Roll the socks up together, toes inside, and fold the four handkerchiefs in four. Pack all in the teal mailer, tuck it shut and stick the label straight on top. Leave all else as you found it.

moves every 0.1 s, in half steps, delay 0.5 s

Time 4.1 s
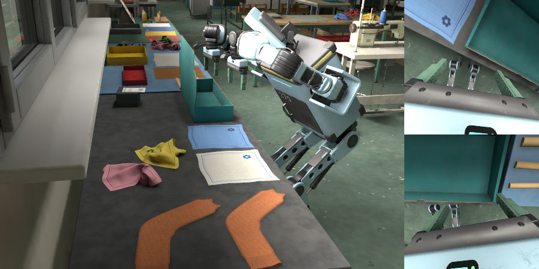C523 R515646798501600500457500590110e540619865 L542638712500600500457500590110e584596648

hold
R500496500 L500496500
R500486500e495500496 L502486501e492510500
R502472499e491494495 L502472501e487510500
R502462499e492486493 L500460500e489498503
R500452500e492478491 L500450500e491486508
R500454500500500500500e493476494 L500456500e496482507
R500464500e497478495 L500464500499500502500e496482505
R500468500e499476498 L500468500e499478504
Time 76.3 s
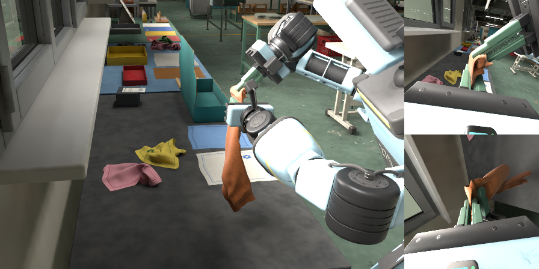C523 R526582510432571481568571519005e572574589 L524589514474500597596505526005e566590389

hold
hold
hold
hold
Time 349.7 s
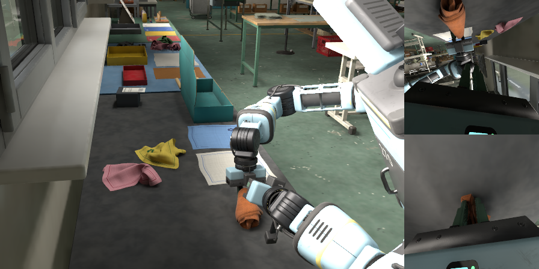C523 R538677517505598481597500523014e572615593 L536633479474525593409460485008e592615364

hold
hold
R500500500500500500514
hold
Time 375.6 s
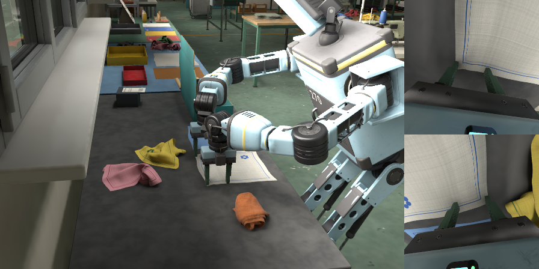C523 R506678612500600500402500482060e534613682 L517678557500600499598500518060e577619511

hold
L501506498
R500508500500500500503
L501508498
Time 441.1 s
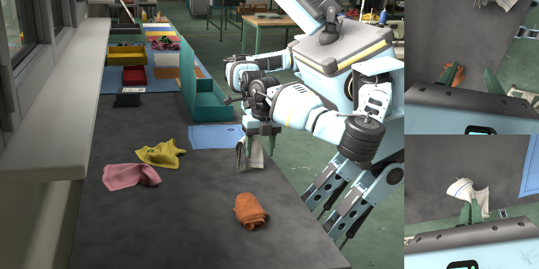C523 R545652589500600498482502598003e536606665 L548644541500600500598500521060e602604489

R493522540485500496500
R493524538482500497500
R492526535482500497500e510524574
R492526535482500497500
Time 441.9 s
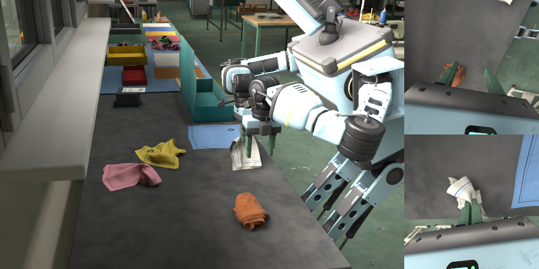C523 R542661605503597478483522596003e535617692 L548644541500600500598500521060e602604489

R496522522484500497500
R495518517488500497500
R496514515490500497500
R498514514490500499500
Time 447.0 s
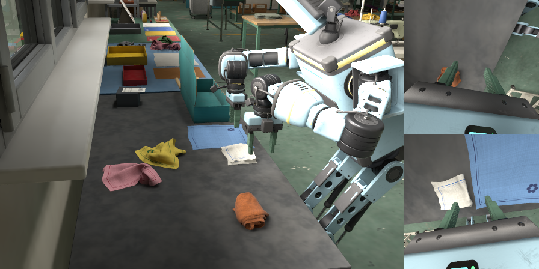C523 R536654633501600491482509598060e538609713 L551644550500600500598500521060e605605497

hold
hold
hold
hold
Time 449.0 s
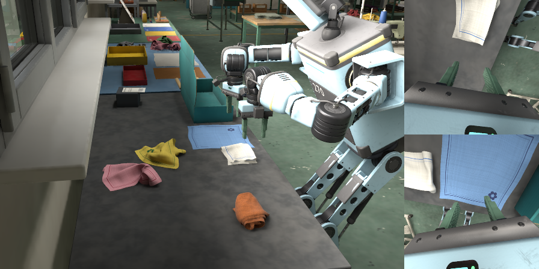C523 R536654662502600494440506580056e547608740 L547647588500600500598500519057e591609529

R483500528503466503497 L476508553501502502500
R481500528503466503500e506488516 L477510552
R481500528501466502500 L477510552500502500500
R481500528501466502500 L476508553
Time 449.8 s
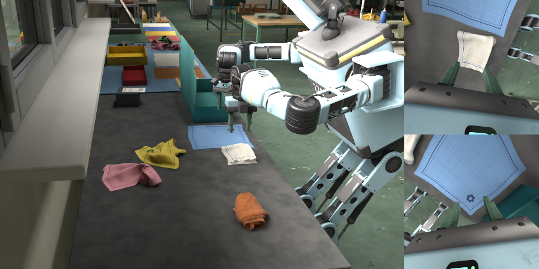C523 R529654673501600498409502542053e550606747 L537651609500600500599500516054e578610545

R482540520500478500500 L483540530499502502500
R480550517500482500500 L482548526e494514527
R480548519500482500500 L482546526502502501500
R482548520500482500500 L484546527502502501500
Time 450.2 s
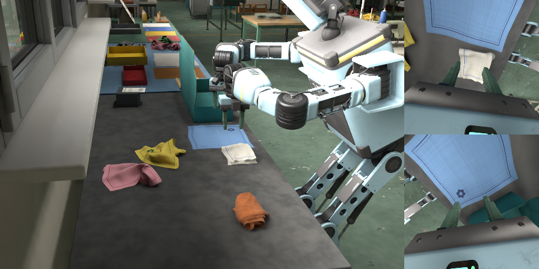C523 R525654680501600499402501517053e551605751 L532653621501600500599500515051e572611556

R482546518502484501500 L484544525
R489528509501490502500 L490528514
R498510501499496502500 L496508505
hold
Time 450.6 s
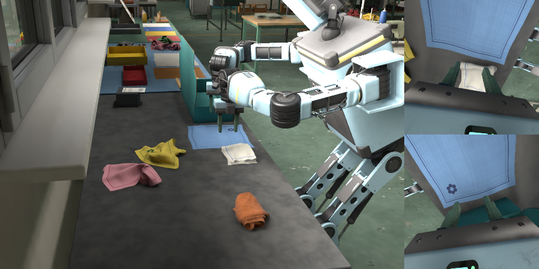C523 R521661684500600500400500499053e553608753 L528661628500600499599500514051e570613564

hold
R501512502 L500514494
R505526504 L500528487
R507534504 L500534485
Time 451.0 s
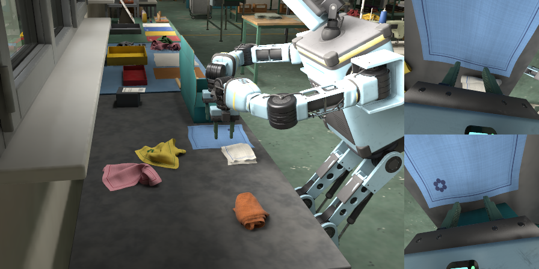C523 R517670688500600500401500487053e554611754 L525670633500600500599500513051e569617570

R508530502e503506503 L500528487
R506518502 L500518492
R502504501
hold
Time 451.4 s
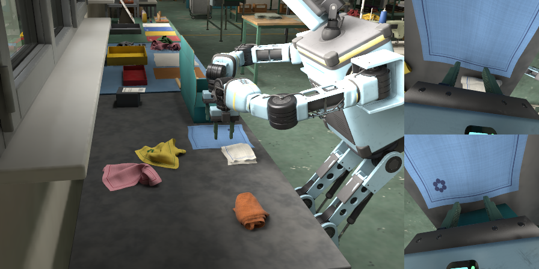C523 R518672688500600500401500487053e555613755 L525671632500600500599500513051e570618569

hold
R500502500
R500506500 L500504500
R500508500 L500510500
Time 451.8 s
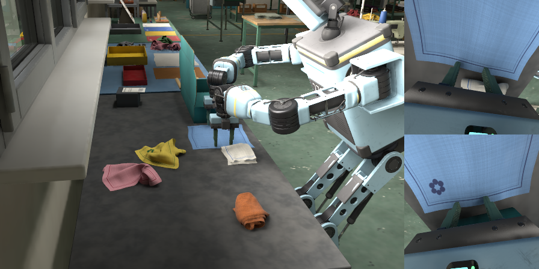C523 R519677688500600500401500487053e555613755 L525676630500600500599500513051e570620568

R500508500 L500510500
R500508500 L499506502
R500508500500500500497 L500506500
R500508500500500500496 L500506500
hold
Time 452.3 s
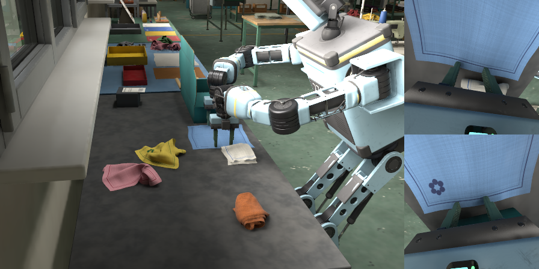C523 R519678688500600500401500487053e555614755 L525677630500600500599500513051e570621568

R498508501500500500503
L500508500
R500506500500500500494 L500506500500500500495
hold
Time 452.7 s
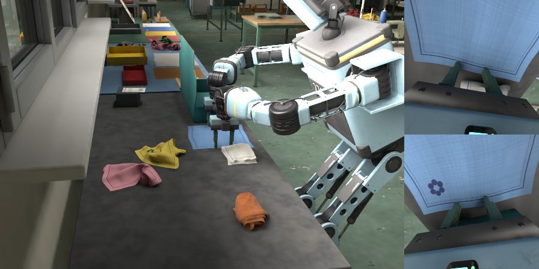C523 R520678688500600500401500487050e555614755 L525678630500600500599500513051e571621568

hold
hold
R499506502499500502495 L498506499500500500495
hold
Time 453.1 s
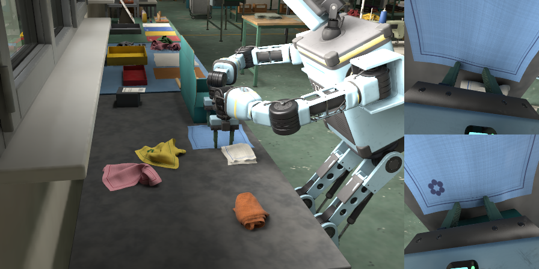C523 R519678688500600500401500487053e555614755 L525678630500600500599500513051e571621568

R498508501500500500495 L500506500500500500495
hold
R500506500500500500495 L500506500500500500495
hold
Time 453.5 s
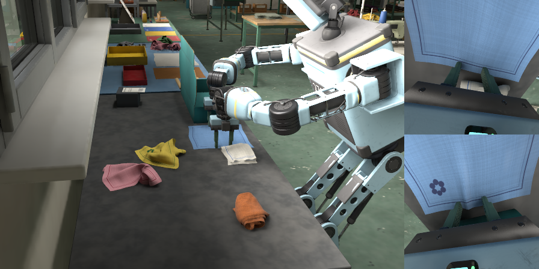C523 R519678688500600500401500487042e555614755 L525678630500600500599500513042e571621568

R499506502502500501495 L498508499498500499495
hold
R498508501500500500495 L500506500500500500495
hold
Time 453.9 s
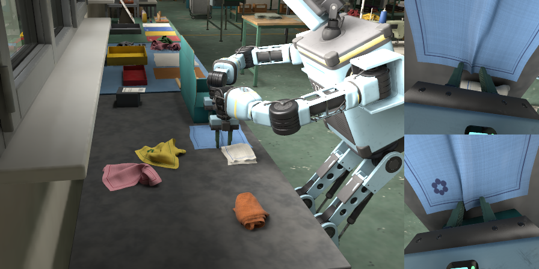C523 R519678688500600500401500487032e555614755 L525678630500600500599500513032e571621568

R500506500500500500495 L500506500500500500495
hold
R500508500500500500495 L501506498501500498495
hold
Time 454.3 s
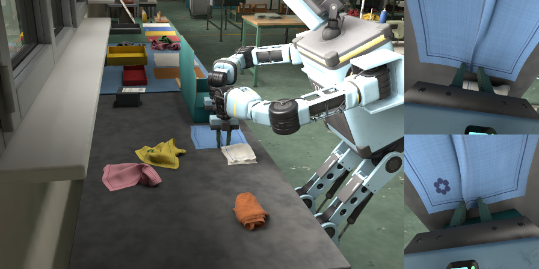C523 R519678688500600500401500487023e555614755 L525678630500600500599500513023e571621568

R499506502500500500495 L498508499500500500496
hold
R499508502500500500497 L501506498500500500497
hold
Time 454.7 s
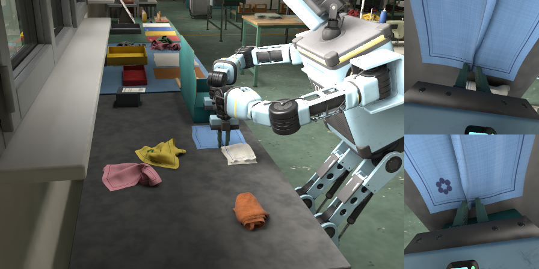C523 R519678688500600500401500487014e555614755 L525678630500600500599500513013e571621568

hold
hold
R499506502 L501508498
hold
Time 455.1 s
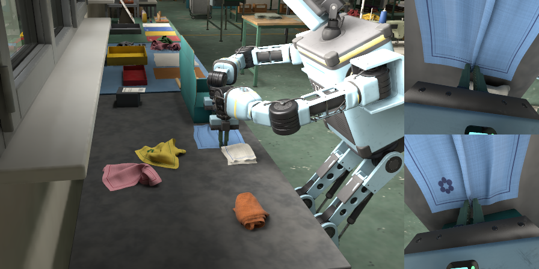C523 R519678688500600500401500487003e555614755 L524678630499600500599500513003e571621568

hold
R499508502
L501506498
hold
L501508498
hold
R499506502
hold
R499508502 L501506498
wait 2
L501508498
R499506502
hold
R499508502
hold
L501506498
hold
L501508498
R499506502
hold
R499508502
L501506498
hold
L501508498
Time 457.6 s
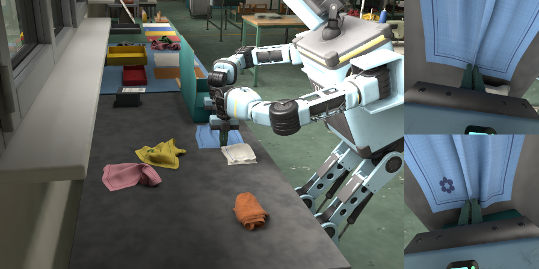C523 R519678688500600500401500487003e555614755 L525678630499600501599501513003e571621568

hold
R499506502
hold
R499508502
L501506498
hold
L501508498
hold
hold
R499506502
hold
R499508502
L501506498
hold
hold
L501508498
R499506502
hold
R499508502
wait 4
L501506498
hold
R499506502 L501508498
hold
hold
R498492501501500504500 L499492498498500501500
R496476501500500508500 L499476498496500505500
R494466500499498510500 L498466499497500510500
R496464501499498510500 L499464498499498510500
R496464501500500508500 L499464498500498508500
R496464501500500508500 L498464499498500508500
R496464501500498508500 L498464499498500508500
R494466500499498510500 L496466499497498510500
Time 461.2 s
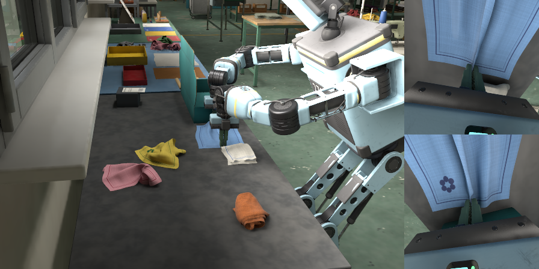C523 R519675688496600499401496487003e556613756 L524675630497600499599504513003e570619567

R486470498498498514500 L490468497499498512500
R480472496497498516500 L483474495497498516500
R476474495497498518500 L481476494497498518500
R476476497497500518500 L480476496497498518500
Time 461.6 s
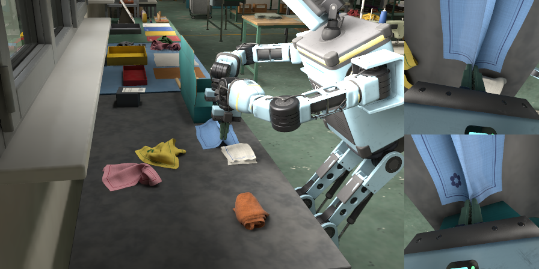C523 R518668688490600499401490486003e556610758 L524668630490600498599510514003e570617566

R476476497497498518500 L480476496497500518500
R476476495497498518500 L480476496497500518500
R476474495499498518500 L480476496497498518500
R476474497499498518500e501486504 L479474494496498520500e499480496
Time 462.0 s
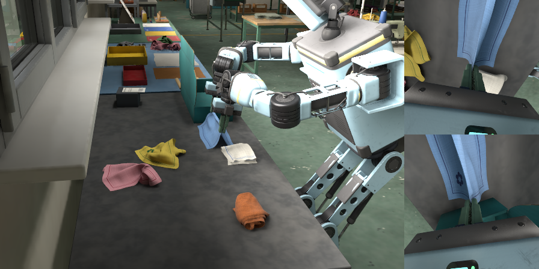C523 R515660688479598497403479485003e557608760 L521660629480598496597521515003e570613564

R476474497497498518500 L481474494496498520500
R478476496497498518500 L483476495497498516500
R486486498 L488486497497498510500
R494496500499500504500 L496496499499500504500
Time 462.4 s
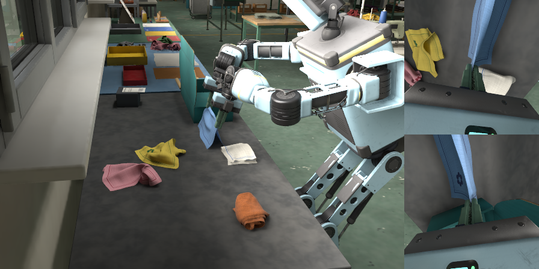C523 R509655687466594494407466485003e557606760 L517655628467594494593534515003e570610563

hold
R502500501
L500500500
R500500500
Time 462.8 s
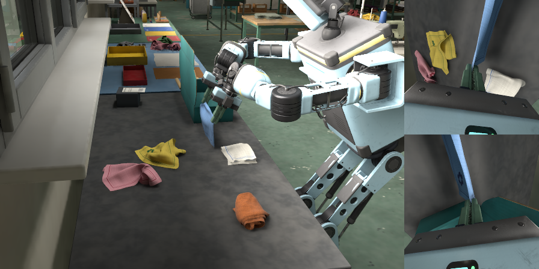C523 R505650686454589492413454484003e558605761 L513649627455589492587546515003e569607562

hold
hold
hold
hold
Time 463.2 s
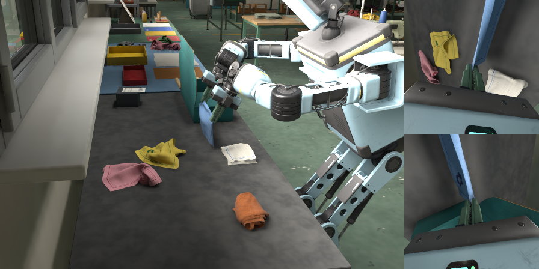C523 R504650686454588492413453484003e558605761 L513649627454588491587547515003e569607562

hold
hold
hold
R500506500 L501506498
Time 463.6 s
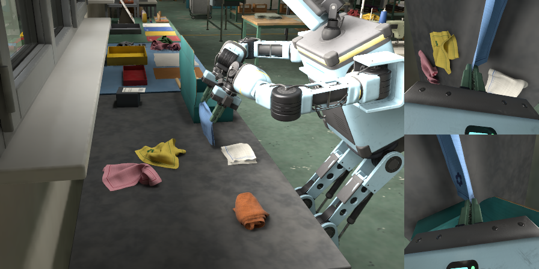C523 R504650686454588492413453484003e558605761 L513649627454589491587547515003e569607562

R502512501 L501510498
R502516501 L501514498500498500500
R502516501 L502514501
R512516503 L512514501501500502500
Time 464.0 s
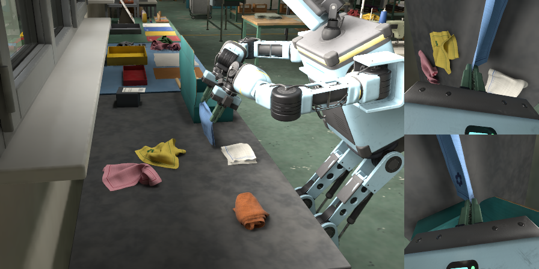C523 R504650686454588492413453484003e558605761 L513649627454589491587547515003e569607562

R522514504499500502500 L522514504
R527514506 L528516504499500502500
R529516506 L530516505
R529518506499500502500 L530518505499500502500
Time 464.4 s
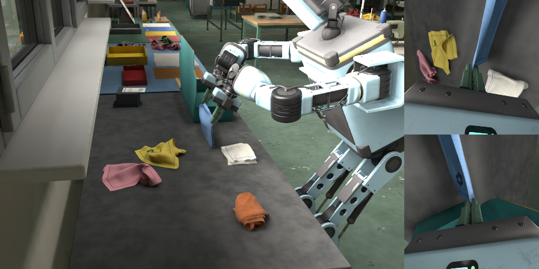C523 R505652686454588492413453484003e558606761 L513652627454589491587546516003e570608562

R532518505499500504500 L532518505499500504500
R534520506501500504500 L534518506499500504500
R536520506501500504500 L536518506499500504500
R534520506499500504500 L534520506e502508501
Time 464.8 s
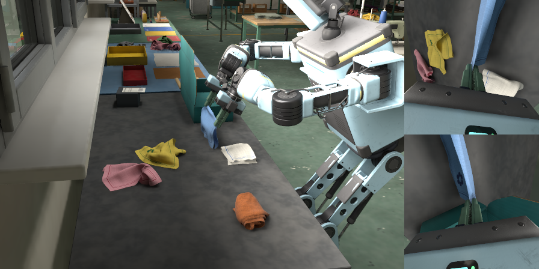C523 R510656687453588491414452484003e560608764 L519655628453588492586548516003e571611561

R532522505499500504500 L532522505499498504500e502510501
R531522507499500504500 L532524505499500504500e502514501
R531524507499500504500e513508512 L531524507499500504500
R527524506498500506500e512506510 L528524504499500504500
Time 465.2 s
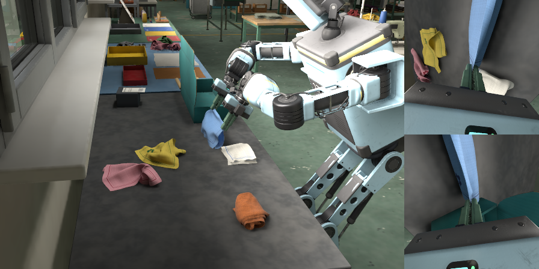C523 R517660688450586491415450484003e563610767 L526659630450586491585551515003e572614560

R526524505500500506500 L526524505499500504500
R526526505501500504500 L526526503499500504500
R524524505499500504500 L524524505499500504500
R520522504 L520520504499500504500
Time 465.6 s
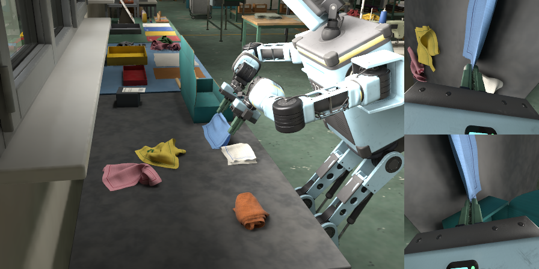C523 R524665690448585490417447485003e566612770 L533664631448585490583553515003e572617560

R516516503499500502500 L516514503499500504500
R514514502501500502500 L514514502
R512512503501502504500 L513512504499500502500
R512514503 L513512504
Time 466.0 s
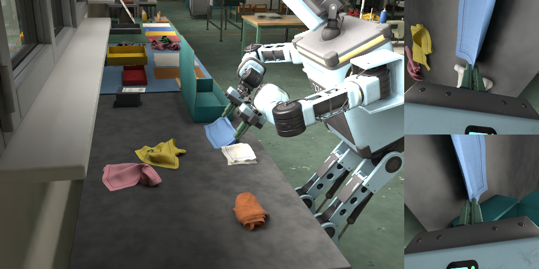C523 R529669691445583490419444485003e568614771 L538669632445583490582556515003e573620560

R512514501499500502500 L512512501499500502500
R508508500 L506508500499500502500
hold
L500500500
